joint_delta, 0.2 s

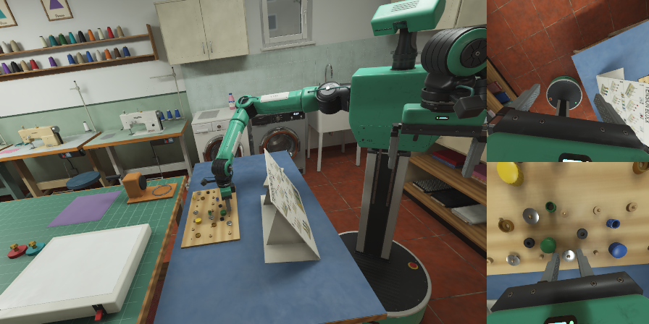R joints 49 85 -78 93 -96 61 -121, 439 -623 848, 0 -1 -100, -77 -64 0, 34. L joints 112 21 -93 83 -70 97 -117, 610 50 1253, 0 0 -100, 0 -100 0, 110. Torso joints 709. Base. Camera 1142 -34 1511, -75 -50 -44, -50 86 -12

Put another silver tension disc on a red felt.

R500500500500501501499467 B500500500
